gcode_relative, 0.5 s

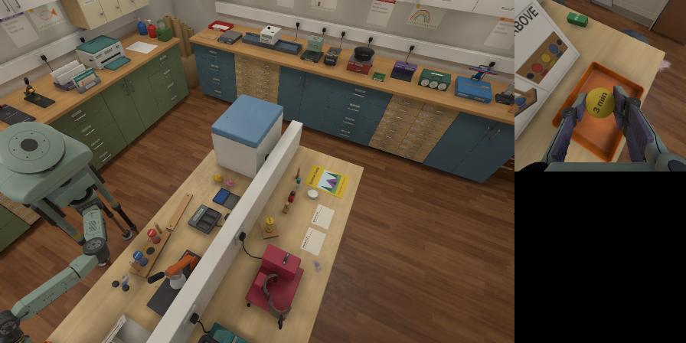R 617 -628 110, 28 -45 -84, -85 -53 0, 42. Base. Camera 1416 -236 1384, -30 56 -77, 88 48 1

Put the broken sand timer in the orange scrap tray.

G91 G1 X-0.1 Y0.3 Z-1.6 A0.0 B0.0 C0.0 S32.5
